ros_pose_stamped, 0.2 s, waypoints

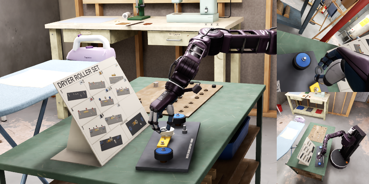R 629 75 105, -1 0 -100, 98 18 -1, 20, tips 13 21 105, 20 55 105, 5 53 106, -8 34 51, -18 33 46. Base. Camera 984 1396 609, -20 -94 -27, -97 22 -5
pose: {position: {x: 0.6285, y: 0.0753, z: 0.1047}, orientation: {x: -0.639, y: -0.769, z: 0.003, w: 0.002}}
gripper: {position: 0.0201}
thumb: {thumb_x: 0.0127, thumb_y: 0.0213, thumb_z: 0.1046}
index: {index_x: 0.0202, index_y: 0.0545, index_z: 0.1053}
middle: {middle_x: 0.0049, middle_y: 0.0535, middle_z: 0.1058}
ring: {ring_x: -0.0083, ring_y: 0.0343, ring_z: 0.0515}
little: {little_x: -0.0177, little_y: 0.0332, little_z: 0.0465}
base: {forward: 0.0000, left: 0.0000, turn_left: 0.000}

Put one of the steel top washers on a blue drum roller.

pose: {position: {x: 0.6407, y: 0.1141, z: 0.1009}, orientation: {x: -0.615, y: -0.788, z: 0.001, w: 0.000}}
gripper: {position: 0.0052}
thumb: {thumb_x: 0.0128, thumb_y: 0.0265, thumb_z: 0.1036}
index: {index_x: 0.0194, index_y: 0.0516, index_z: 0.1046}
middle: {middle_x: 0.0049, middle_y: 0.0503, middle_z: 0.1048}
ring: {ring_x: -0.0084, ring_y: 0.0340, ring_z: 0.0517}
little: {little_x: -0.0173, little_y: 0.0332, little_z: 0.0464}
base: {forward: 0.0001, left: 0.0000, turn_left: 0.000}
